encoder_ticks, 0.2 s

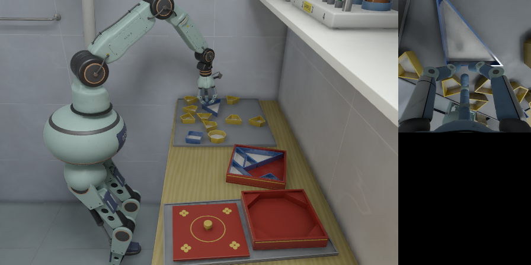R joints -34 45 92 -5 33 123, 462 324 68, 7 6 -100, 8 -100 -5, 18, tips 0 -17 146, 14 9 146, -14 9 147. Torso joints 304. Base. Camera 392 -1236 773, 2 87 -50, 100 -1 1
1661,2557,3098,1987,2423,3452,18,0,-17,146,14,9,146,-14,9,147,304,0,0,2048

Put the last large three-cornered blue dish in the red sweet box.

1663,2572,3089,1988,2416,3449,21,0,-19,146,16,10,146,-16,10,147,304,0,0,2048
